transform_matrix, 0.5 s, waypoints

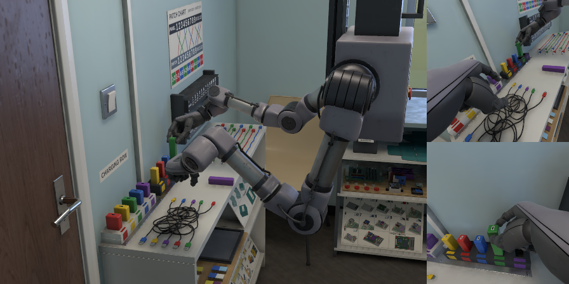R 706 -244 134, 6 71 -70, 100 -2 7, 0, tips 21 44 123, 23 77 128, 5 34 76, -11 32 67, -26 33 61. L 499 124 154, 7 -40 -91, -86 44 -26, 15, tips 21 -35 124, 25 -95 126, 5 -35 76, -11 -33 67, -26 -32 61. Base. Camera -91 1417 785, 34 -88 -34, -93 -36 -3
right matrix: -0.031 0.997 0.065 0.706 0.703 -0.024 0.711 -0.244 0.711 0.068 -0.700 0.134; gripper: 0.000; thumb: 0.021 0.044 0.123; index: 0.023 0.077 0.128; middle: 0.005 0.034 0.076; ring: -0.011 0.032 0.067; little: -0.026 0.033 0.061
left matrix: -0.507 -0.858 0.075 0.499 -0.804 0.441 -0.399 0.124 0.309 -0.263 -0.914 0.154; gripper: 0.015; thumb: 0.021 -0.035 0.124; index: 0.025 -0.095 0.126; middle: 0.005 -0.035 0.076; ring: -0.011 -0.033 0.067; little: -0.026 -0.032 0.061
base: 0.000 0.000 0.000

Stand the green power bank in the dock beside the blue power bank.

right matrix: -0.019 0.998 0.065 0.717 0.702 -0.033 0.712 -0.241 0.712 0.059 -0.700 0.126; thumb: 0.025 0.071 0.109; index: 0.021 0.053 0.124; middle: 0.005 0.034 0.077; ring: -0.010 0.032 0.068
left matrix: -0.508 -0.858 0.074 0.499 -0.804 0.441 -0.400 0.124 0.310 -0.263 -0.914 0.154; thumb: 0.021 -0.034 0.125; ring: -0.010 -0.033 0.068; little: -0.026 -0.032 0.062
